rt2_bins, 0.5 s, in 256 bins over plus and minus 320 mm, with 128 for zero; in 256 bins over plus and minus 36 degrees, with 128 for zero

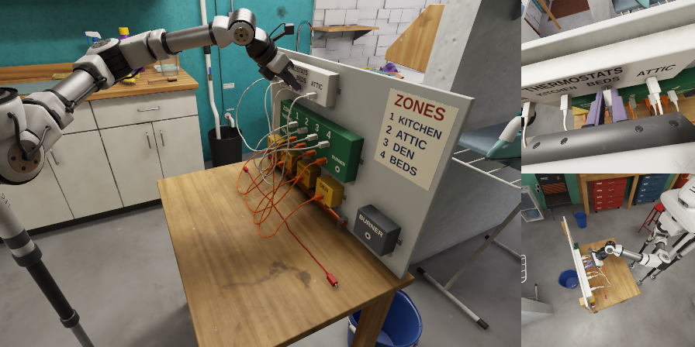R 926 116 377, 71 2 -70, 3 -100 0, 13. Base. Camera 494 -615 585, 34 78 -52, 91 -40 0

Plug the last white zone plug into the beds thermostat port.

0 132 128 128 128 127 128 255 128 128 128
